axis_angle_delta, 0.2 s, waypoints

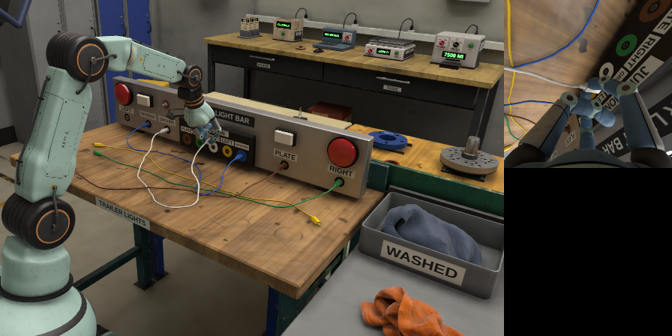R 554 -14 955, 39 0 -92, 92 0 39, 18, tips 0 28 100, 12 2 143, -11 2 142. Base. Camera -488 -884 1485, 76 50 -42, 57 -82 4

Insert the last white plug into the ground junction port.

position: 0.2 0.4 -0.6; gripper: 0.3; thumb: 0.0 0.0 0.0; index: -1.5 -0.1 -0.8; middle: 1.5 -0.1 -0.8
